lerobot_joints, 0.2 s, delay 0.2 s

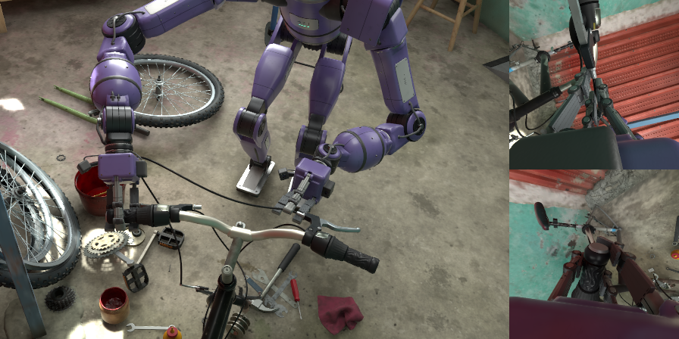R joints 85 64 -41 80 65 -35 -76, 887 -203 646, 73 36 -59, -58 -14 -80, 21. L joints 40 37 -17 114 -60 -28 173, 704 143 665, 98 -17 13, -13 -1 99, 5. Torso joints 155. Camera 1585 236 1664, -69 -15 -71, -31 95 10
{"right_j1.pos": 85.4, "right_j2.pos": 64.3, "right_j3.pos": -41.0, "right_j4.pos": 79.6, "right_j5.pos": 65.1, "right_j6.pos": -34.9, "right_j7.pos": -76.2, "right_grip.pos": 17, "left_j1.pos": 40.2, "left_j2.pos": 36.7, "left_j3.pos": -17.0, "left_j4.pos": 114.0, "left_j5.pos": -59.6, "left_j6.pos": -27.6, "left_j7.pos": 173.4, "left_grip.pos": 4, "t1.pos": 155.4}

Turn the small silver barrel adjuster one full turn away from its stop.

{"right_j1.pos": 85.3, "right_j2.pos": 64.1, "right_j3.pos": -41.3, "right_j4.pos": 79.9, "right_j5.pos": 64.5, "right_j6.pos": -34.8, "right_j7.pos": -76.1, "right_grip.pos": 0, "left_j1.pos": 39.6, "left_j2.pos": 4.7, "left_j3.pos": 7.4, "left_j4.pos": 108.7, "left_j5.pos": -82.1, "left_j6.pos": 3.5, "left_j7.pos": 170.9, "left_grip.pos": 0, "t1.pos": 155.5}
